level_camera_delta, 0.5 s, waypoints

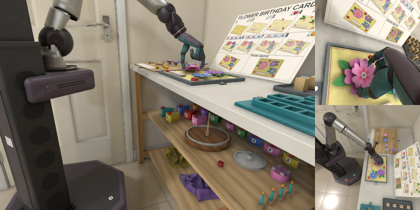R 153 81 797, 1 100 0, 98 -1 -17, 41, tips 15 8 125, 15 85 126, 6 43 68, -10 41 61, -21 40 55. Base. Camera 901, 0 31 95, 100 0 0

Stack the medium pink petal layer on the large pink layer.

R500500500500499500507t500494500i500506500m500500501r500500500l500500500 B500500500
